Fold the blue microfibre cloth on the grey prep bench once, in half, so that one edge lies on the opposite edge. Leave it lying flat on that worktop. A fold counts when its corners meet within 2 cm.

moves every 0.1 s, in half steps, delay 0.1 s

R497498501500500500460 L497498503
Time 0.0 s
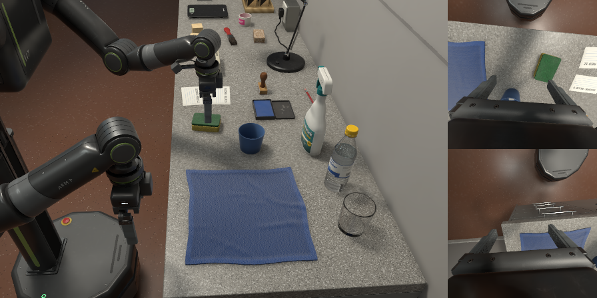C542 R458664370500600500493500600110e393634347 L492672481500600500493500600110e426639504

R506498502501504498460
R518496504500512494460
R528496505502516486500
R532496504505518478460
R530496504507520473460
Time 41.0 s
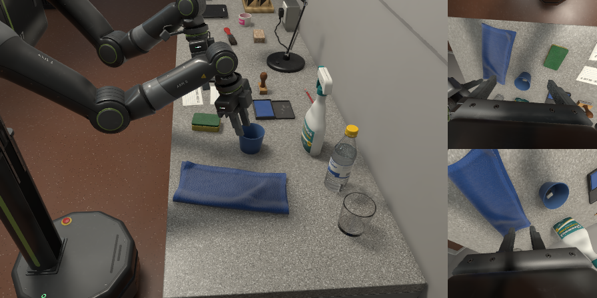C542 R516663445526597500540490591031e434634427 L492648481518595475495526596110e421635508

R449530507498466512500
R447530508496466507500
R447530508494464504500
R445530507495464503500
R444530509495464503500
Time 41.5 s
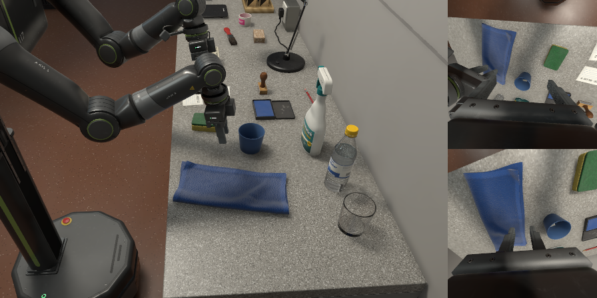C542 R502672446517599503507495600031e424643428 L492648481518595475495526596110e420635508

R446530510495464503500
R447530508497464503500
R447532508496464505500
R449532509496464505500
R451534507497464503500
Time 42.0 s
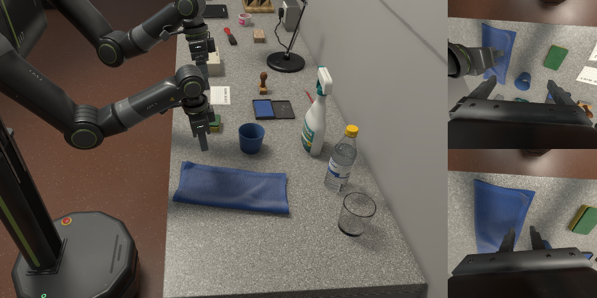C542 R489680448513599505476498597031e415650431 L492648481518595475495526596110e421635508

R456536507497464503500
R462536507497468501500
R470532503498474499500
R478526503500480500500
R484518503500486500500
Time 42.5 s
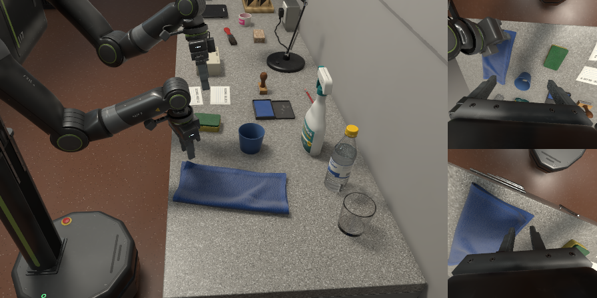C542 R478691450509599506445500584031e403656434 L492648481518595475495526596110e421635508

R491508501
R496502501500498500500
hold
hold
R511504493494500504500
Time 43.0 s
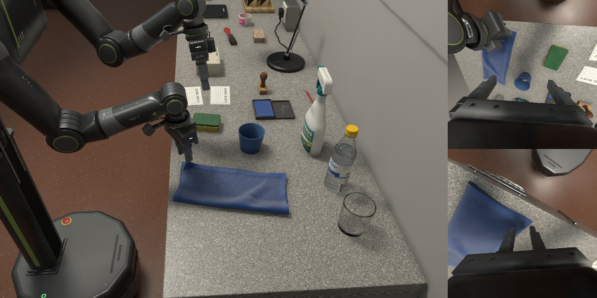C542 R477693450509599506441500581031e402656434 L492648481518595475495526596110e421635508

R523512487491500510500
R525518483492502512500
R516520484494502511500
R502520492496500505500
R492520504
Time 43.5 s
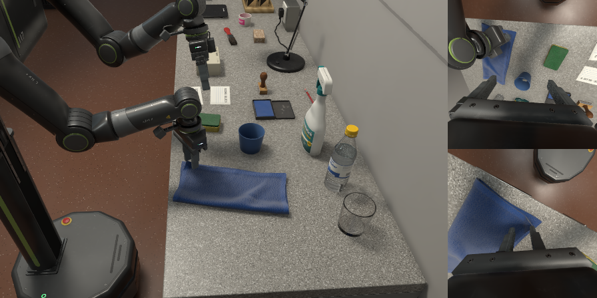C542 R482697447500600500442500581031e410652431 L492648481518595475495526596110e421635508

R489520509
R491516510
R496512507
R499510502
hold
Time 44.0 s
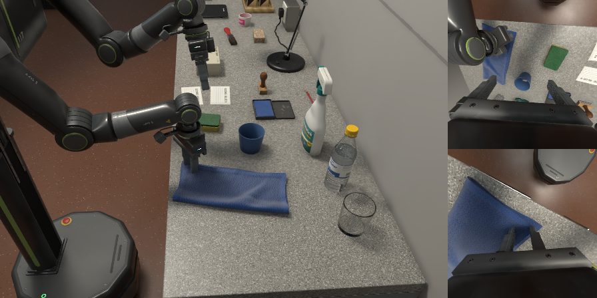C542 R480702448500600500442500581031e409653432 L491648481518595475495526596110e421635508

hold
R498500499500500500497
R499500497
R501500496500500500497
R502500494500500500497
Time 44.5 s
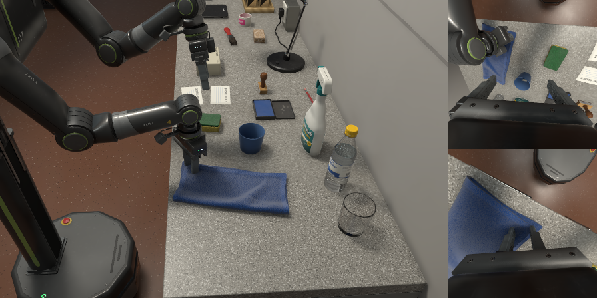C542 R481702448500600500442500581029e409653432 L492648481518595475495526596110e421635508

R502500492500500500497
R502500492
R501500492500500500497
R501500492500500500497
R502500494
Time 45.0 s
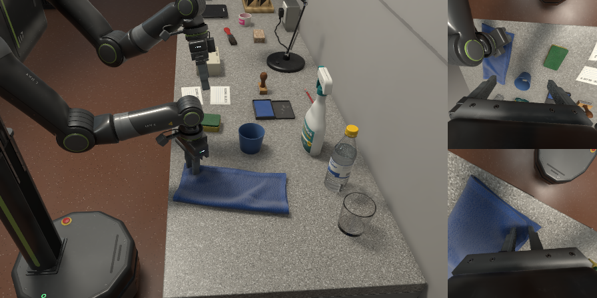C542 R482702446500600500442500581022e410653430 L492648481518595475495526596110e421635508

R502500494498500499497
hold
R496500499500500500497
R496500499
R496500499500500500497
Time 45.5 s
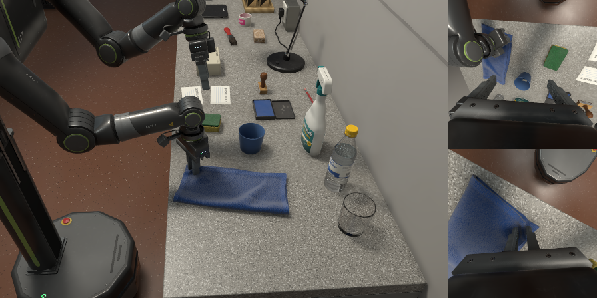C542 R483702445500600500442500581016e411652430 L492648481518595475495526596110e421635508

hold
R498500499500500500497
hold
R497500501500500500497
hold
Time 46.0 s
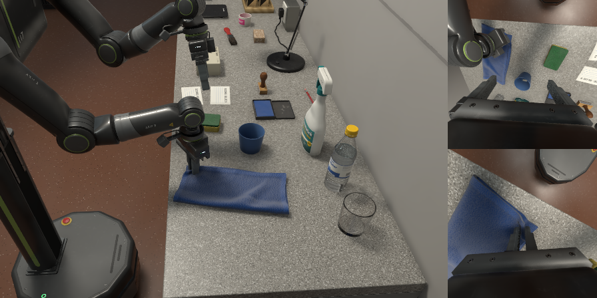C542 R483702445500600500442500581007e411652430 L492648481518595475495526596110e421635508

R496500501500500500497
hold
R496496501
R496490501
R495484503
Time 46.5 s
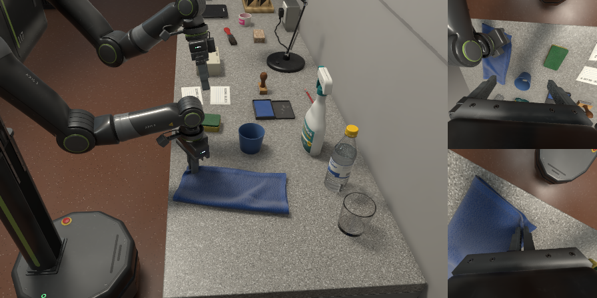C542 R483702445500600500442500581004e411652430 L492648481518595475495526596110e421635508

R496480505500500500506
R496478505
R497480503
R497488503
hold
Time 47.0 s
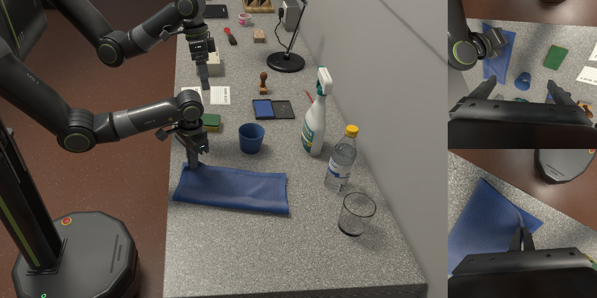C542 R482697446500600500442500581005e411652430 L492648481518595475495526596110e421635508

hold
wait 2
R497490501
R495482503
R491476508
R487478513
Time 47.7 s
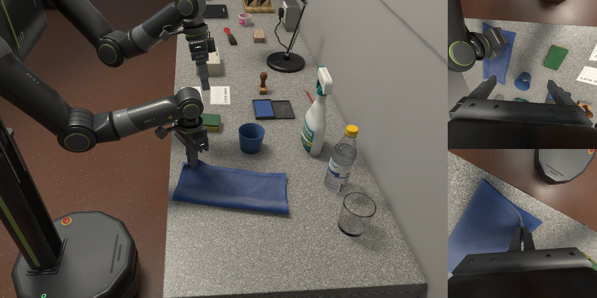C542 R482695446500600500442500581005e410652431 L492648481518595475495526596110e421635508

R488492511
R492508506
R497514503
R497512501
hold
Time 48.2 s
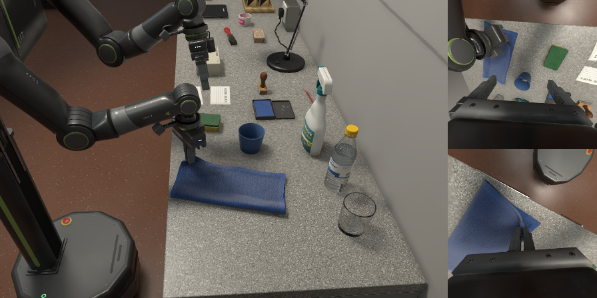C542 R480695448500600500442500581005e409653433 L492648481518595475495526596110e421635508

hold
hold
R497498501500500500519
hold
R498498499
hold
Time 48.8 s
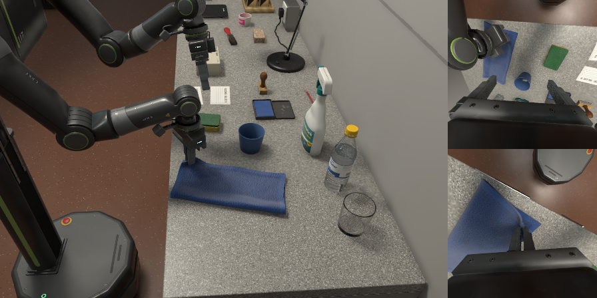C542 R480696448500600500442500581014e409653432 L492648481518595475495526596110e421635508

hold
hold
R497494501
R497484501501500496500
R497474501507500492500
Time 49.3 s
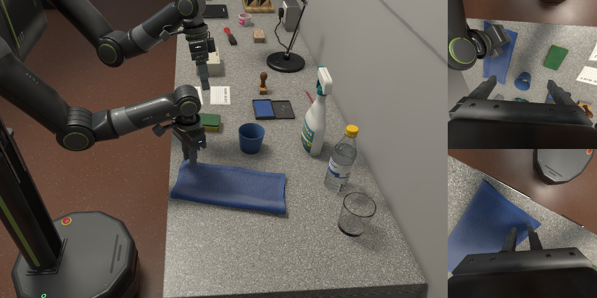C542 R480694448501600500442500581024e409653432 L492648481518595475495526596110e421635508

R497466501515500486500
R497464501521500482536
R496466501521500480500
R496468499521500480500
R492468499521500480500
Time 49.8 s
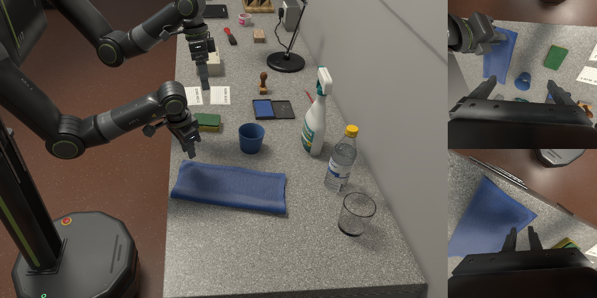C542 R480686448516597516441496581024e404656428 L492648481518595475495526596110e421635508

R485468499524500478500
R478466495524500478500
R461460491516500484500
R439456486507500492500
R431460486
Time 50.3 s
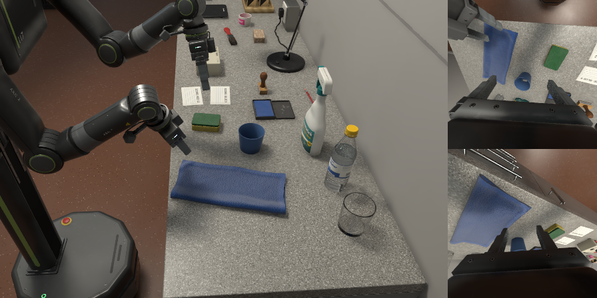C542 R471675445533588533440492580060e389662419 L492648481518595475495526596110e421635508

R437468486
R447478489
R461488491
R474492496
R488496498
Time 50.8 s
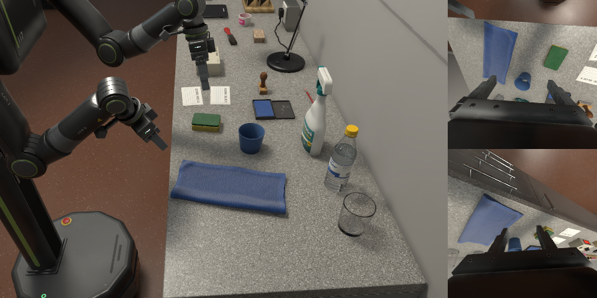C542 R459669442533588533440492580060e381663418 L492648481518595475495526596110e421635508

hold
hold
hold
hold
hold
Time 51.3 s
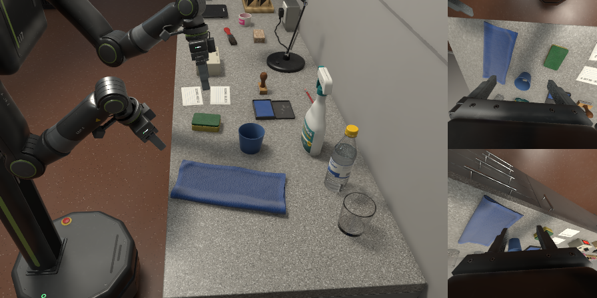C542 R459670442533588533440492580060e381663417 L492648481518595475495526596110e421635508

hold
hold
hold
hold
hold
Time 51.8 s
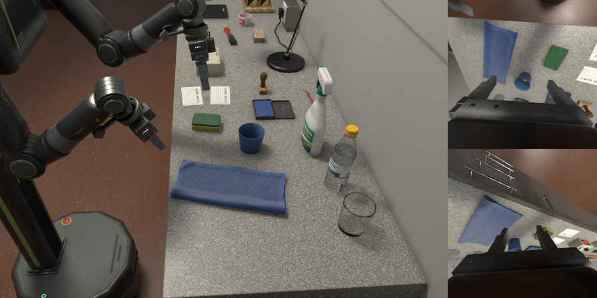C542 R459670442533588533440492580060e381663417 L492648481518595475495526596110e421635508

done
